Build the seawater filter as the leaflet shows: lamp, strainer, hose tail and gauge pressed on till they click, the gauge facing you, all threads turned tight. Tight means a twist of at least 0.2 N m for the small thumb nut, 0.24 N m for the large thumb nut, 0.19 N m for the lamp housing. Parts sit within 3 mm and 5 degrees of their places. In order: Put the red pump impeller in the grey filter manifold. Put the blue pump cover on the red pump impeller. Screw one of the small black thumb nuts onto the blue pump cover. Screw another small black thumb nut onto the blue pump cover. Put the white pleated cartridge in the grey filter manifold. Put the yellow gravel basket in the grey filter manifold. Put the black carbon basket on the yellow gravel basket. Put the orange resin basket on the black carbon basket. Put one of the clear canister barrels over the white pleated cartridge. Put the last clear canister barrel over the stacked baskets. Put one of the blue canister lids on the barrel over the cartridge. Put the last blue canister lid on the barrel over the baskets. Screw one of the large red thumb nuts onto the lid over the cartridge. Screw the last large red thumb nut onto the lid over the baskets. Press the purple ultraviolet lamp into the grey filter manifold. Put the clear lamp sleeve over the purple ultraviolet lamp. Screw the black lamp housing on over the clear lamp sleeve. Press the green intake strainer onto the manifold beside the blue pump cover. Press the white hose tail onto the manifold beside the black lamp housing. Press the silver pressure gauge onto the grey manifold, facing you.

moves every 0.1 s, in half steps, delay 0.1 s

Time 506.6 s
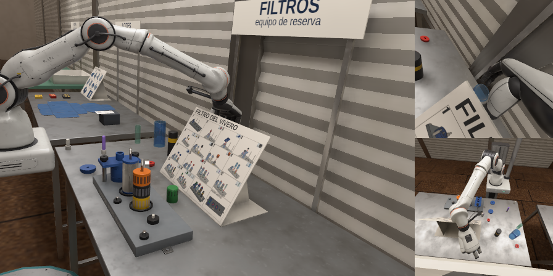C517 R520595558500600500546500589072t522520676i534613678m509613678r486557594l470556585e413500505

R498508499500500500500
hold
hold
Rt500502500i500497500m500497500
Rt500504500i500494500m500495500
Rt500504500m500495500
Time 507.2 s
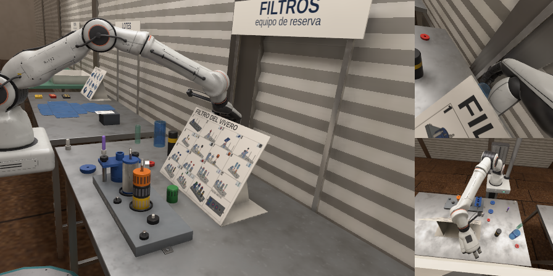C517 R520597558500600500546500589068t522522676i534611678m509610678r486557594l470556585e414501506

Rt500504500i500494500m500495500
Rt499504500i500494500m500495500
Ri500494500m500495500
Rt500504500i500493500m500495500
Rt500499500i500499500m500495500
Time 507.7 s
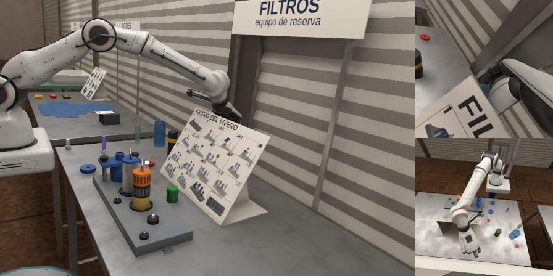C517 R520597558500600500546500589054t521527676i534602679m509603678r486557594l470556585e414501506

Rt500503499i499497499m500499499
Rt501511498i499495498m500497498r500501497l500500497
Rt501519497i499491498m499494498r500500496l501500496
Rt501520497i499491498m499492498r500500496
Ri499490498r500500496l501501496
Ri499489498m500491498r500500496
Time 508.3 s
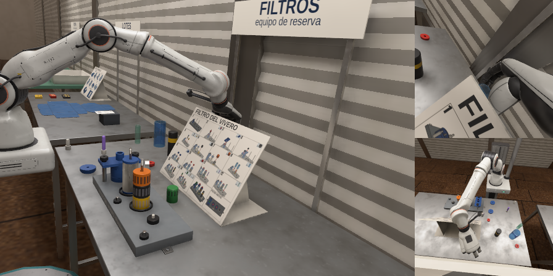C517 R520597558500600500546500589051t521529676i534600678m509601678r486557590l470556581e414501506

Rr499500496l501501496
Rr499501496l500501497
hold
R498494499r500501496l500501497
R498472499
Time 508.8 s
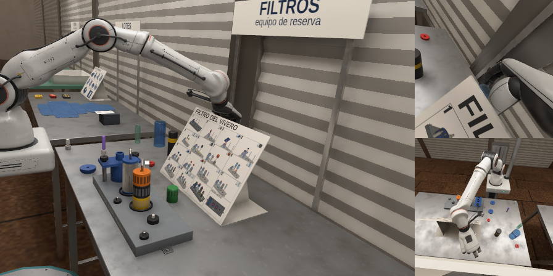C517 R520597558500600500546500589050t521529676i534600678m509601678r486558584l470557576e414501506

R498444499r500501497l500501497
R498414499
R498400499r499502498l500501498
R498394499
R498390499
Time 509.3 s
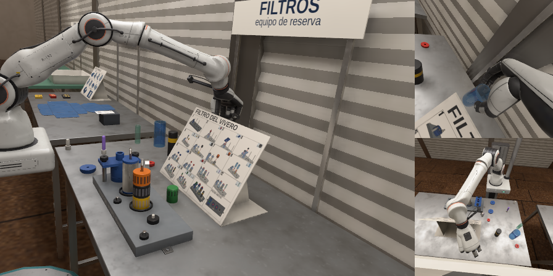C517 R520581558500600500546500589050t521528676i534600678m509601678r486559580l469559573e410496505

R496388499r500502499
R495390496
R492388491
R485390485
R479394477
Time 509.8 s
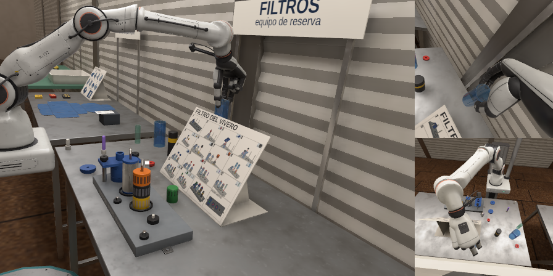C517 R520551557500600500546500589050t521529676i534600678m509601678r486561579l469559572e408492504

R475398472
R469398464
R462404458
R456410450
R451416445
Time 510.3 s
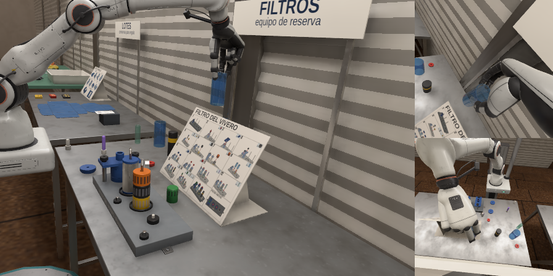C517 R513524549501600500546499589050t521529676i534600678m509601678r486561579l469559572e403487501

R446424441
R441428435
R438434432
R439440430
R437446428
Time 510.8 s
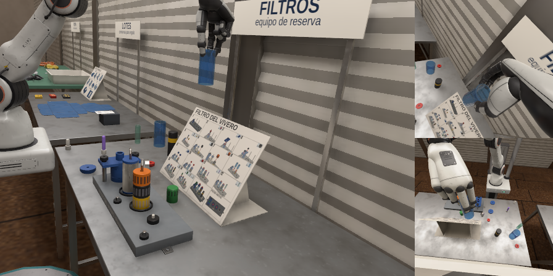C517 R499504533501600501546499589050t521528676i534600678m509601678r486561579l469559572e391476494

R435450423
R431454422
R433458423
R431460422
R431460422
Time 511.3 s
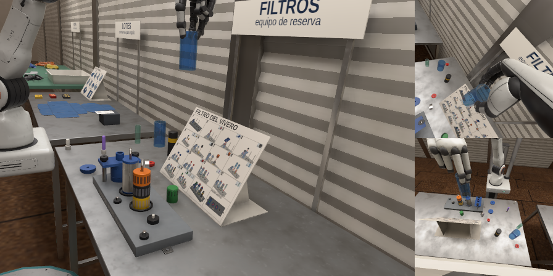C517 R482491513501600501546499589050t521529676i534600678m509601678r486561579l469559572e376467487

R431460422
R433460421
R431462420
R433462423
R435464427
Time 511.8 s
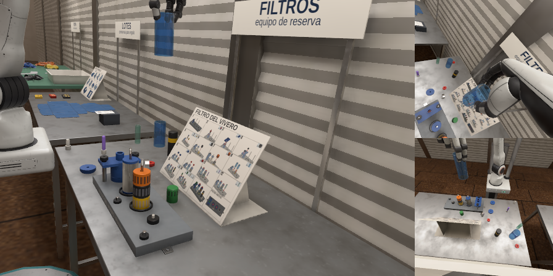C517 R464480491501600501546499589050t521528676i534600678m509601678r486561579l469559572e364463484

R441466431
R450472442
R461478454
R470484466
R479490477
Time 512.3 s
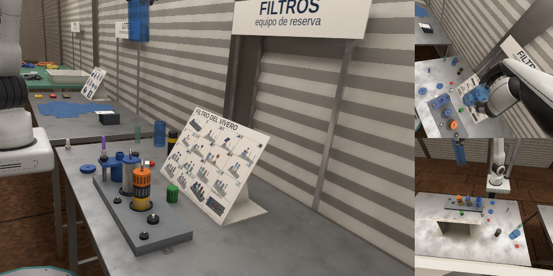C517 R449472474501600501546499589050t521528676i534600678m509601678r486561579l469559572e359463481

R491496489
R499500498499500502500
hold
hold
hold
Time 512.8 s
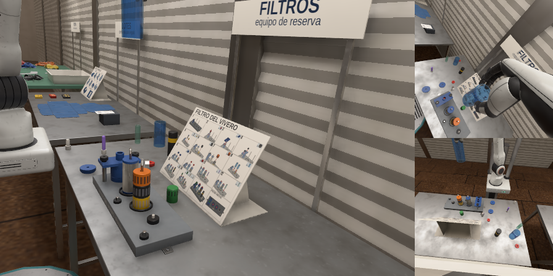C517 R447470471500600500546499589050t521528676i534600678m509601678r486561579l469559572e360463480

R498498499
R498500499
R498508501e500510500
R498520501e500522500
R498530501e502532499
R500538500e500538500
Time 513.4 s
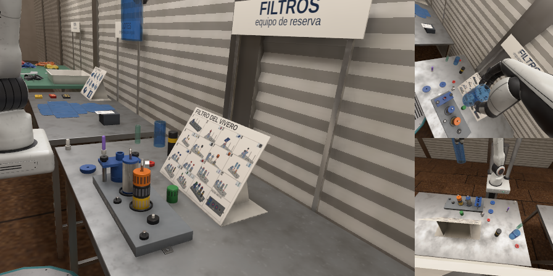C517 R447473471500600500546500589050t521528676i534600678m509601678r486561579l469559572e360465480

R500548500e495540503
R498548501e495540503
R498546501e498542501
R498542501e500542500
R498540501e500542500
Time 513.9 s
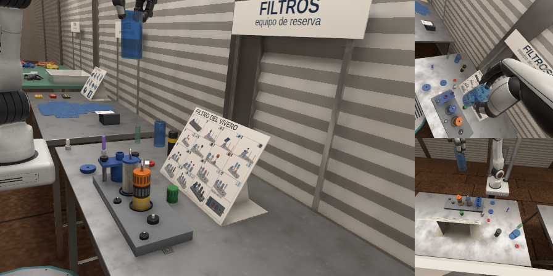C517 R447485471500600500546500589050t521528676i534600678m509601678r486561579l469559572e359476480

R498540501e500542500
R500540500e500542500
R500538500e502542499
R498538501e500540500
R498538501e500542500
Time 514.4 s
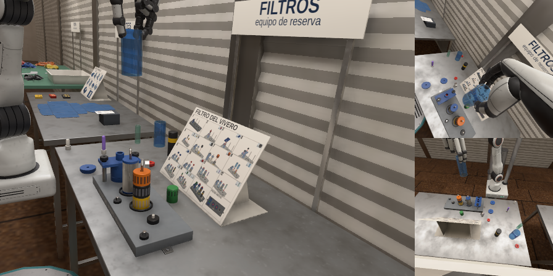C517 R447497471500600500546500589050t521528676i534600678m509601678r486561579l469559572e359487480

R498540501e502542499
R500540500e502542499
R500540500e502542499
R498540501e500542500
R498540501e500542500
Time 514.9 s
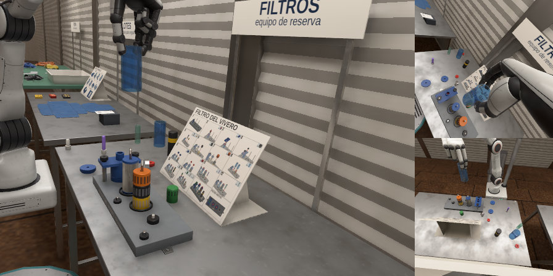C517 R447508471500600500546500589050t521528676i534600678m509601678r486561579l469559572e359498480

R498542501e500542500
R500542500e502542501
R500538500e502542499
R498532501e505542497
R498524501e509540496
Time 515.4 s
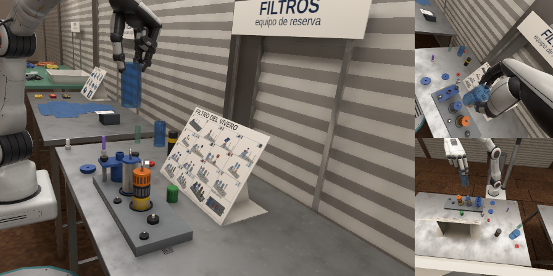C517 R447519471500600500546500589050t521528676i534600678m509601678r486561579l469559572e359510480

R498512501e507524496
hold
R500500500
R500502500
hold
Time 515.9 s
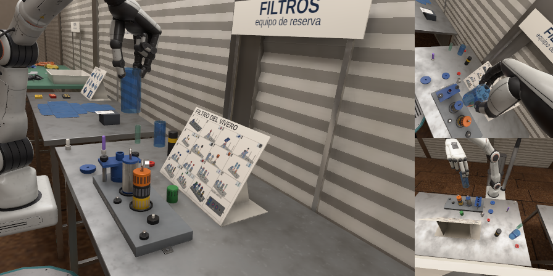C517 R447523471500600500546500589050t521528676i534600678m509601678r486561579l469559572e360515480

hold
R498522501
R499550502
R499574502
R498586501
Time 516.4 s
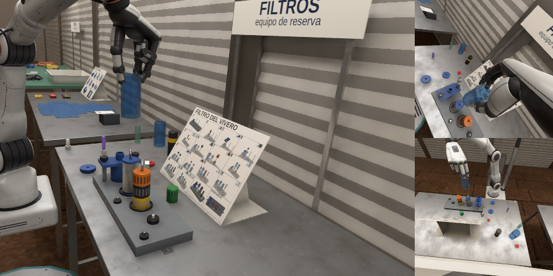C517 R447528471500600500546500589050t521528676i534600678m509601678r486561579l469559572e357514481

R498590501
R498582501
R498570501
R498556499
R500540500
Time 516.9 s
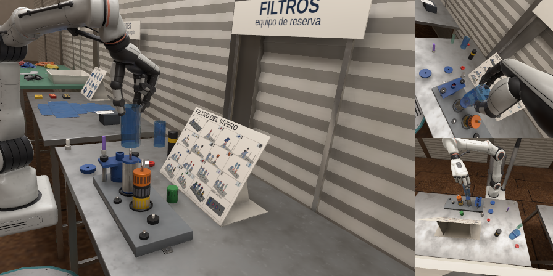C517 R447551472499600500546500589050t521528676i534600678m509601678r486561579l469559572e348513486

R500530500
R498514501
hold
hold
hold
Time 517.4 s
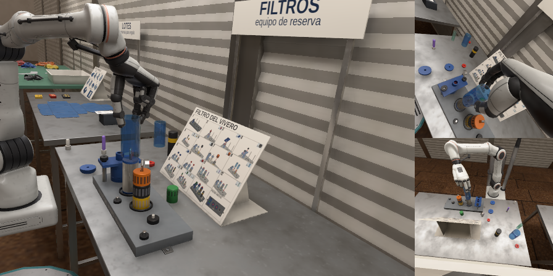C517 R447558472500600500546500589050t521528676i534600678m509601678r486561579l469559572e347513487

hold
hold
hold
R502500501
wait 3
R498500501498498499500
R499502502
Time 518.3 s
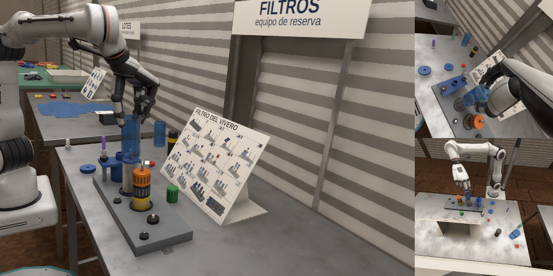C517 R447558472500600500546500589050t521528676i534600678m509601678r486561579l469559572e347513487

R501506504496500499500
R501508504
R501508504496500499500
R499508502
R499508502
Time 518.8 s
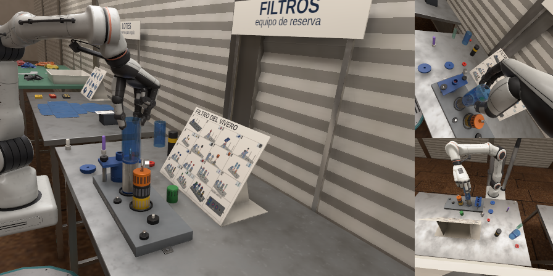C517 R447560472501600497546502589050t521528676i534600678m509601678r486561579l469559572e346513487

R500508500
R500508500
R498508499
R498508501
hold
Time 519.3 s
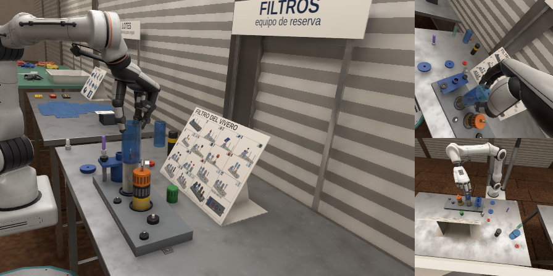C517 R447563472501600497546503589050t521528676i534600678m509601678r486561579l469559572e345513488

R500500500
hold
hold
R499518502
R499540502
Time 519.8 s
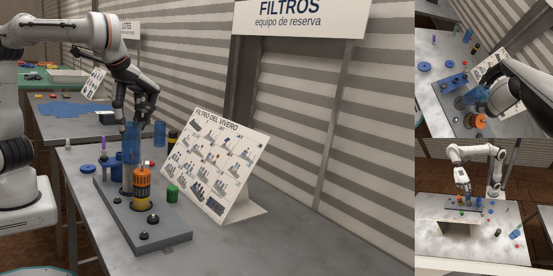C517 R447564472501600497546502589050t521528676i534600678m509601678r486561579l469559572e345513488

R499554502
R498560499502500499500
R498564499
R498562499t502519497i498490498m500491497
R499554502
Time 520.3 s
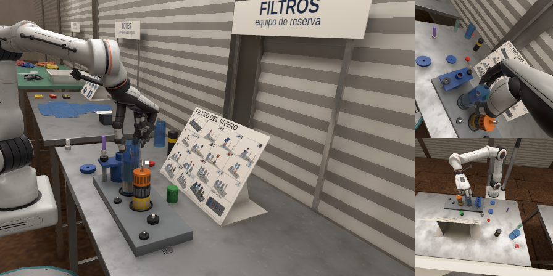C517 R447580472500600498546502589050t521528676i534600678m509601678r486561579l469559572e345513488

R499544502
R499534502
R499524502
R498512501500502500500
hold
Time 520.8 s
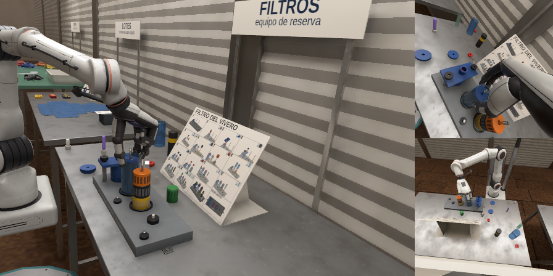C517 R447590472500600498546502589050t521528676i534600678m509600678r486561579l469559572e345513488

R500502500
hold
R500498500
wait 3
R499500502500500500500t501516497i498491498m500493497
Rt501507499i499496499m500497499
Rt500499500i500501500m500501500
R500500500t500499500
Rt500499500i500502500m500502500
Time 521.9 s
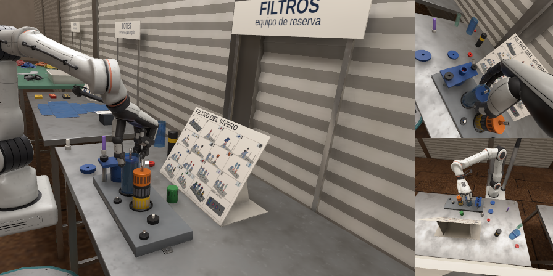C517 R447590472500600497546502589054t521526676i534601678m509602678r486561579l469559572e345513488

Rt500499500i500502500m500502500
Rt500496500i500505500m500505500r500500501l500500501
Rt500492500i500510500m500509500r500499502l500499502
Rt500494500i500508500r501497509l500497507
Rt500499500r500498506l502496507
Rr500498509l501498508
Rr499499507l501500505
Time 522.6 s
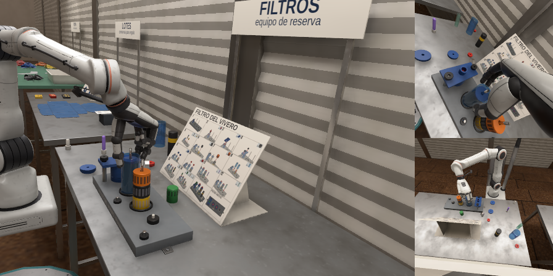C517 R447590472500600498546502589071t521519676i534611678m509611678r486558586l469556578e345513488

Rr500498505l500501504
Rr500500503l501500502
Rr500500501l501500502
R498498499
R500480500
R500458500501500498500
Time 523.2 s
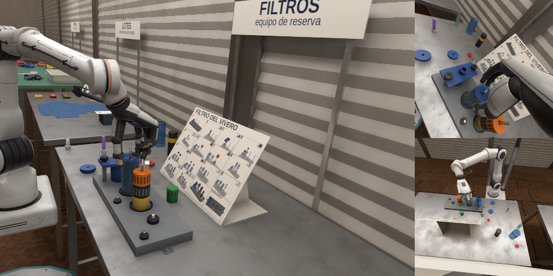C517 R447590472500600498546502589069t521521676i534611678m509612678r486557594l470556585e345513488

R499444516
R500442535t500499500i500502500m500502500
R502460567t500497500i500503500m500503500
R501484592i500503500
R501500606
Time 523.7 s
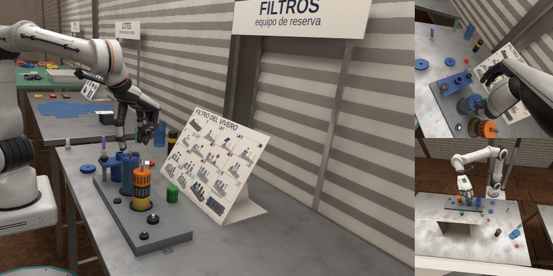C517 R448577480501600498547502589072t521520676i534613678m509613678r486557594l470556585e341513490

R500504608
R501506606
R501506606504500499500
R501508606
R499508606
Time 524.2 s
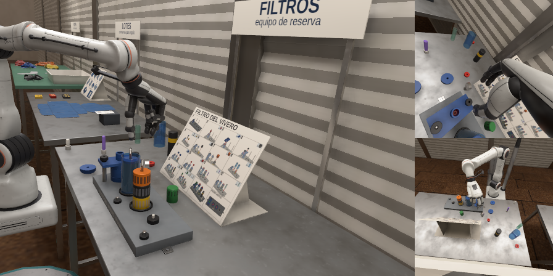C517 R448579509500600497546503589075t521518676i534614678m509614678r486557594l470556585e335513491

R499508606
R501508606
R501510606
R501510604
R501508604505500497500
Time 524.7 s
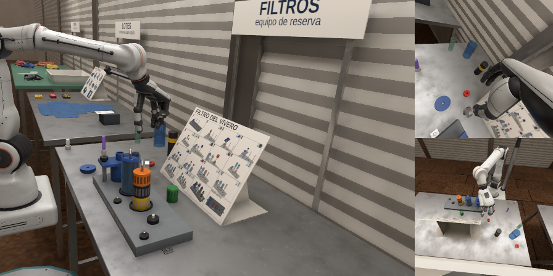C517 R449581537500600497546503589075t521518676i534614678m509615678r486557594l470556585e337513489

R501508604
R499510604
R499510606
R501510604
R501510604
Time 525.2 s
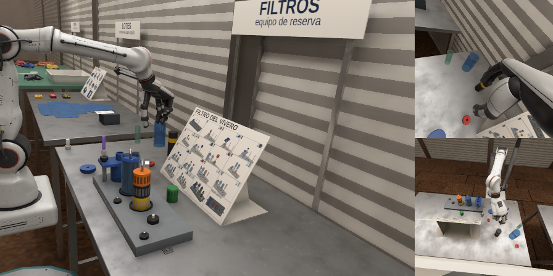C517 R449583566500600498546502589075t521518676i534614678m509615678r486557594l470556585e345513492

R501510604504498499500
R501508604
R501510598
R501508592
R500506579505500497500
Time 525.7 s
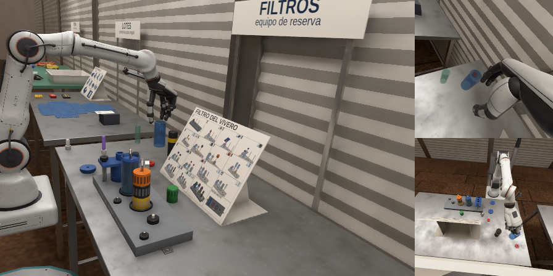C517 R450586594500600498546502589075t521518676i534614678m509615678r486557594l470556585e357515502

R500506565
R499504546
R501502532
R499500516
hold
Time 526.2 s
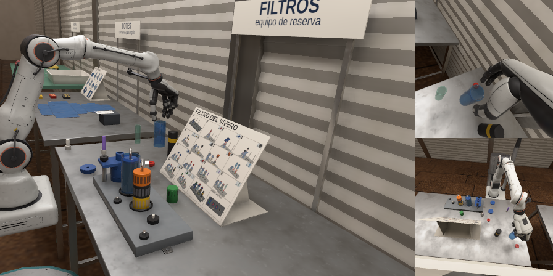C517 R450587610500600499546500589075t521518676i534614678m509615678r486557594l470556585e363518510

hold
hold
hold
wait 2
R499496496
hold
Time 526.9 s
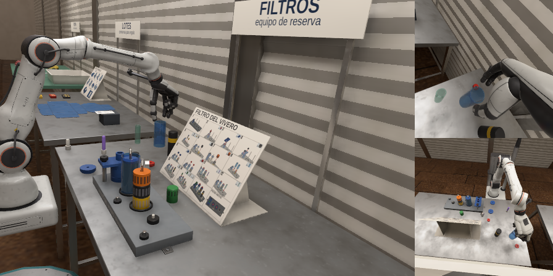C517 R450587611501600500546499589075t521518676i534614678m509615678r486557594l470556585e363518510

hold
hold
R499512498
R497526497499500502500
R497534497
